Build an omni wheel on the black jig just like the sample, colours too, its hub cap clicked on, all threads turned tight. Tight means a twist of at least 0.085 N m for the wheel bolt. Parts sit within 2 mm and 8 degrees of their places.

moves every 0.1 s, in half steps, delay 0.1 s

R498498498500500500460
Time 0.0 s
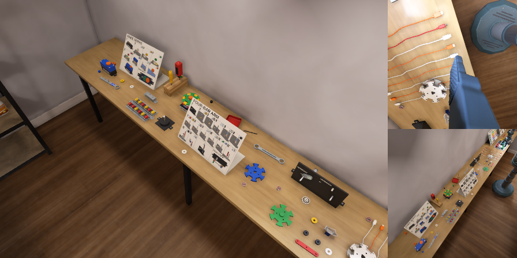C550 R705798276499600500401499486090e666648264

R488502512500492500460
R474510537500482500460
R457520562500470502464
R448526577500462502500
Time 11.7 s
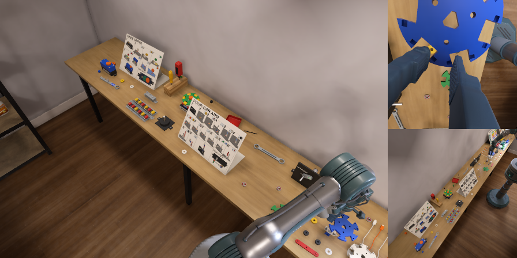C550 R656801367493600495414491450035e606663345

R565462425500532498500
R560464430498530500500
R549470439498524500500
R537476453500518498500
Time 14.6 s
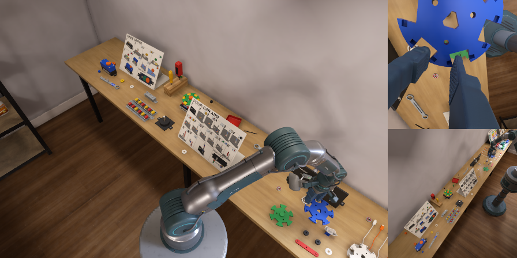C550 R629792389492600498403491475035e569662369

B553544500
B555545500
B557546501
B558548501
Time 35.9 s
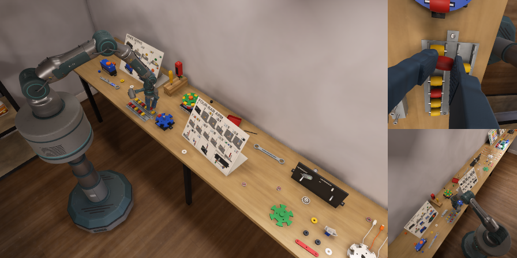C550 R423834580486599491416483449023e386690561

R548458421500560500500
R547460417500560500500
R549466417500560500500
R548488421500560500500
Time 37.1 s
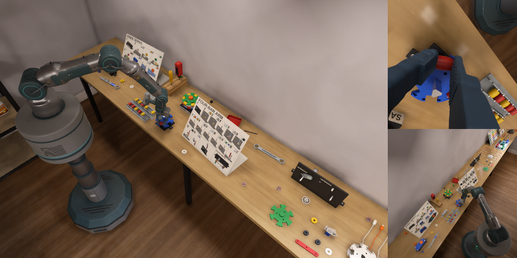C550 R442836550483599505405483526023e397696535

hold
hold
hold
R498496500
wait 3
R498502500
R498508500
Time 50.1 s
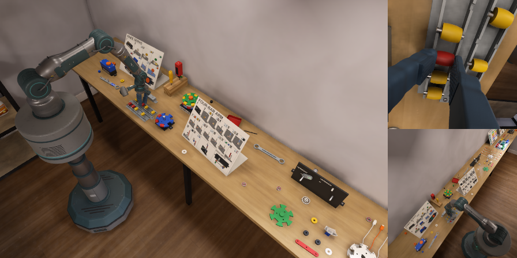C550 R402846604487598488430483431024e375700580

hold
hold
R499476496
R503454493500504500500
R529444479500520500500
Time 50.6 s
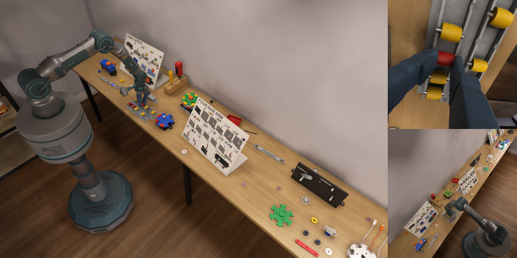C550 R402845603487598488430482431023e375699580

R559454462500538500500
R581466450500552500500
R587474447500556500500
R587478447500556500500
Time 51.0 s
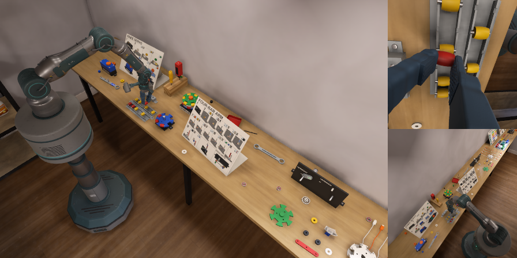C550 R413836598485598491416482448023e380693572

R585478448500556500500
R585478448500556498500
R587478447500556498500
R587480447500556498500
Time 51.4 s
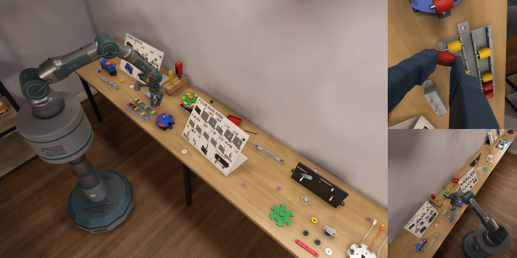C550 R431832587482598498403482486023e388696561

R581486450500552500500
R560504460500540498500
R540522473500526498500
R518532487500514498500
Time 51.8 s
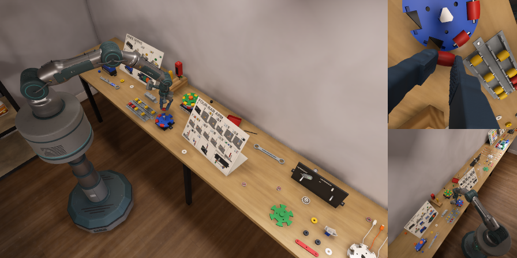C550 R447830578482598504404482521023e393701551

R505528495
R498514498502500498500
hold
hold
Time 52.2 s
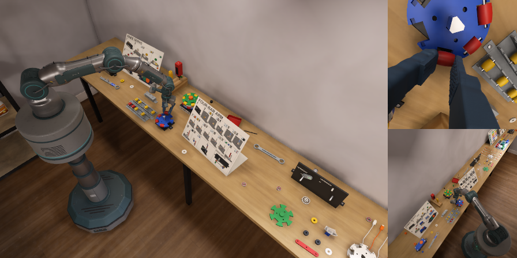C550 R450836577483598505405482527023e395708550

hold
R500502498500498500500
R500506500
R500510500498498500500
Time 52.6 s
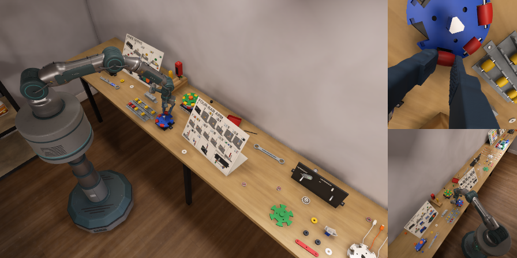C550 R450836577483598505405482526023e395708549

R498512498
R497512496
R495512497
R496510499
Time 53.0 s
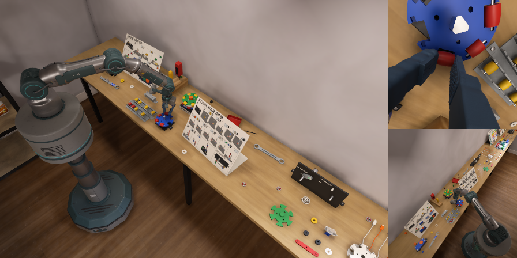C550 R450839577483598504405483525023e395711550

hold
R498496498
hold
hold
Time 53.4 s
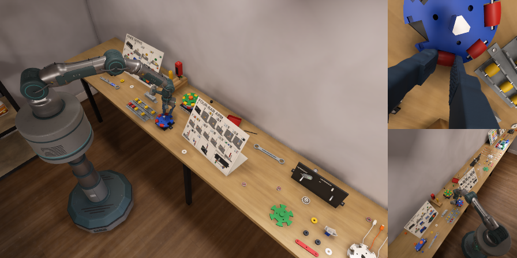C550 R450841577483598504405482525023e395712550

hold
R500496498502500500510
R498496498502500500504
hold
hold
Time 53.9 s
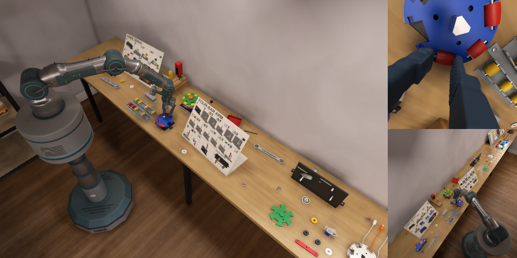C550 R450840577483598505405482525033e395712550

R498486498
R499464496
R477452506500490500503
R438464518500472500500
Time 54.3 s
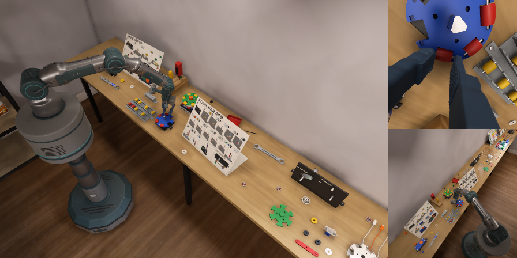C550 R450836577483598505405483525027e395709550

R404482532500456500500
R394492535498452500500
R396496535498454500500
R400500532500454502500
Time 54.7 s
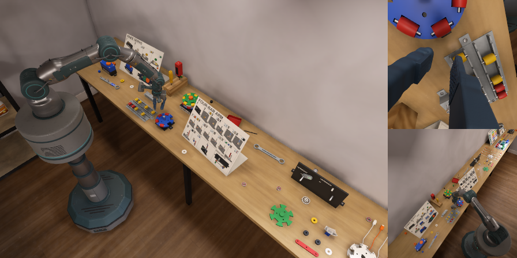C550 R431833583483599499401483496030e390696557

R400500532500454502500
R400498532500454502500
R398498533500454500500
R398498533500454500500
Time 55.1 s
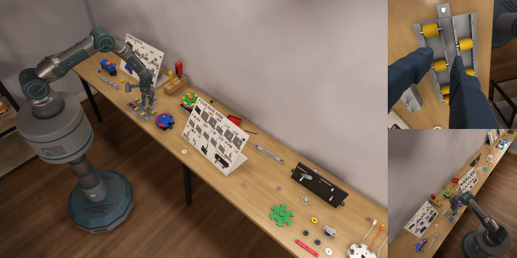C550 R411833590484599494408483465030e382688567

R400498532500454502500
R402500532498454502500
R415512528500462502500
R438526520500474500500
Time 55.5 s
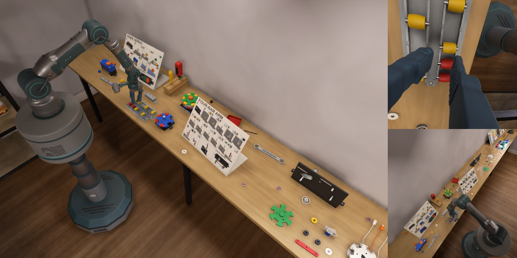C550 R391834597487598488424483437030e372684577

R465536508500486502500
R486534502
R496522499
R498508498
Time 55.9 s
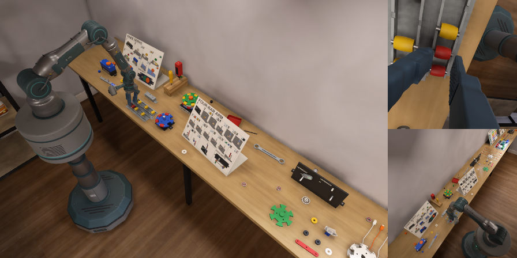C550 R385841599487598487431482430030e369688583

hold
hold
hold
R500508498
R501520496502500498500
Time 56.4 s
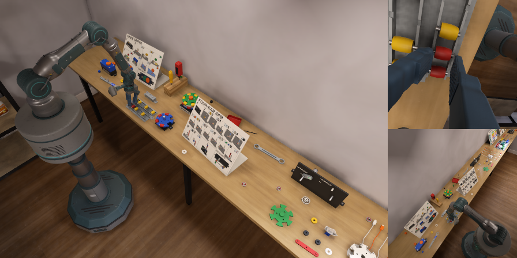C550 R385842599487598487430482430030e369689583

R499524496
R500516498
R498508498
hold
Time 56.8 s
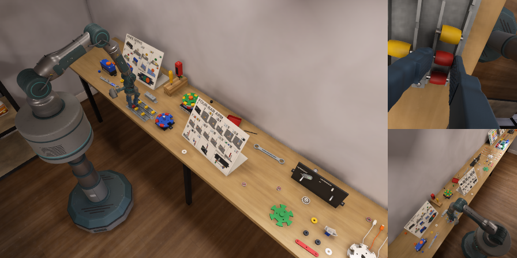C550 R385846599488599488430483430030e370693584

R498500498500500500490
R498498498500500500490
R498498498500500500490
R497500496500500500490
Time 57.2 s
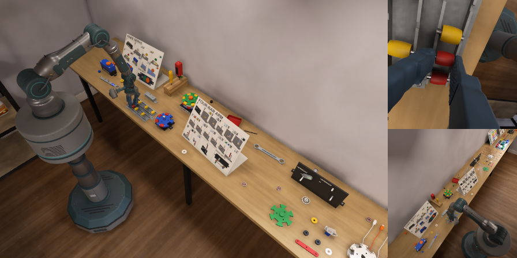C550 R385846599488599488430483430025e370693584

R497500496500500500490
R497500496500500500490
R497500496500500500490
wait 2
R497470496
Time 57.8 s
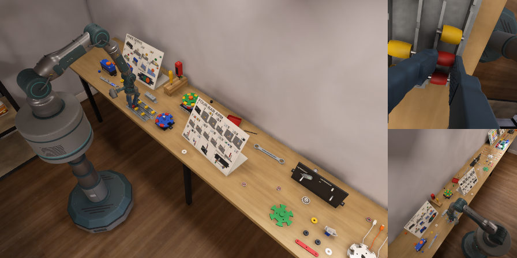C550 R385846599489599488430483430023e370693584

R503442493500504502500
R530426485500526500500
R558436472500548500500
R583456464500564502500
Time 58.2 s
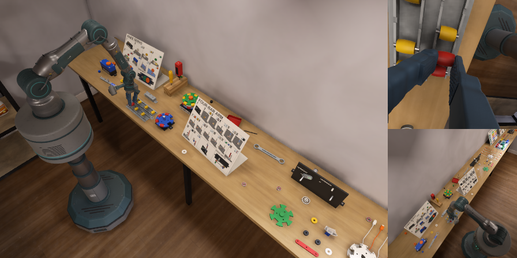C550 R387838598488599489426483435023e370685581

R591474461500570502500
R591484461500574500500
R591484463500574498500
R591484461500572498500
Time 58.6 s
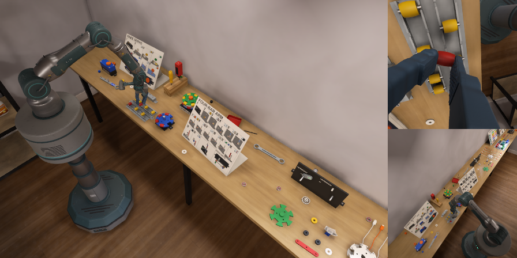C550 R405831591483598496404482477023e379684569

R591484461500572498500
R591484461500572498500
R593486461502572498500
R593484461502572498500
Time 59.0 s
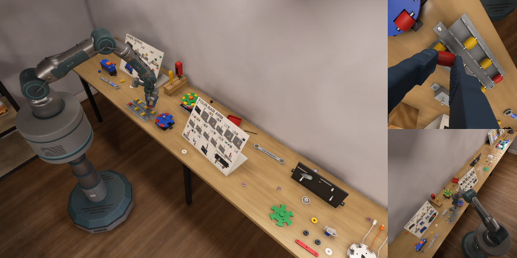C550 R424829584483598504406483528023e386686557

R593484461502572498500
R591484461500572500500
R591486461500572500500
R593494461500572498500
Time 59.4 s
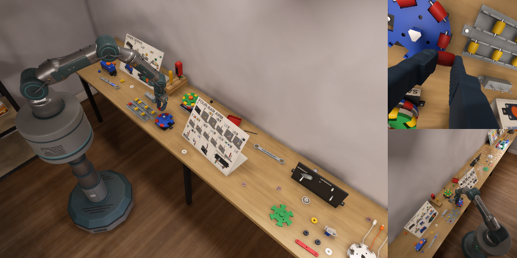C550 R443826576487598512432482571023e392691548

R585506464500566498500
R561530474500548498500
R534548484501526496500
R511550494501510496500
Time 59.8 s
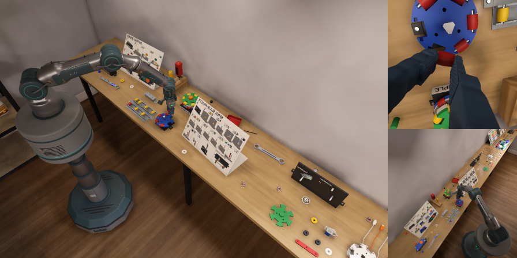C550 R460828570493598516470483594023e396700541

R502534498
R496516499
hold
R498498498
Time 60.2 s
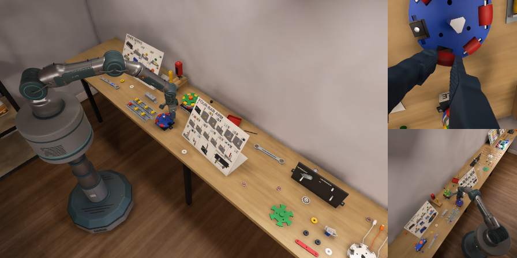C550 R462836569495598517474483595023e397707541

hold
hold
R497502496500504500500
R499506496500506500500
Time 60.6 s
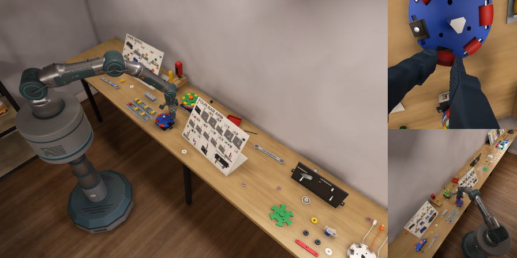C550 R462836569495598517474483595023e397707541

R499512496
R500512498500502500500
R496514501
R496512503
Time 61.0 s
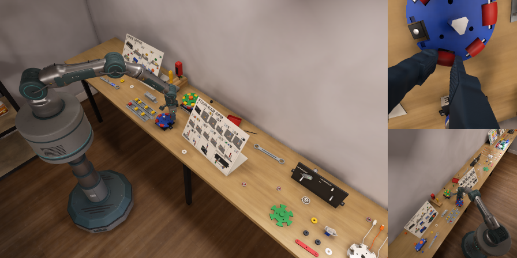C550 R462839569496599517476483596023e398710540

hold
R498500498
hold
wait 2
R498496498500500500510
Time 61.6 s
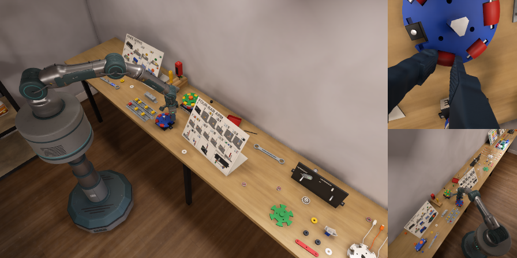C550 R462841569496599517476483596023e398711541

R498496498500500500504
hold
hold
hold
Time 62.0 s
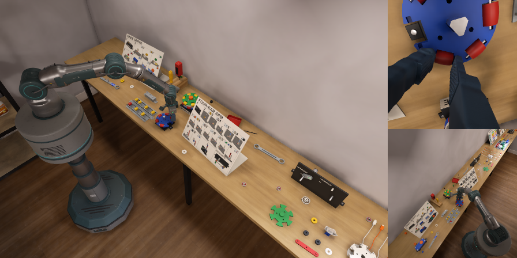C550 R462840569496599516476483596027e398711541

hold
R498492498
R498466498
R492442501500496500503
R460436515500472500500
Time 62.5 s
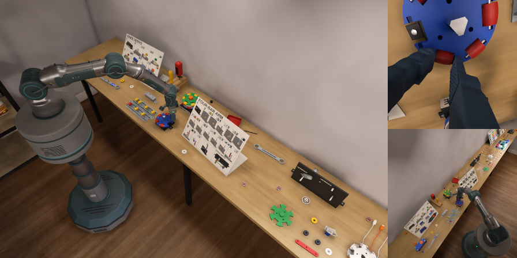C550 R462839569496599516476483596027e398709541

R422450531500448500500
R400472543500432500500
R396488545498426500500
R396500545498424502500
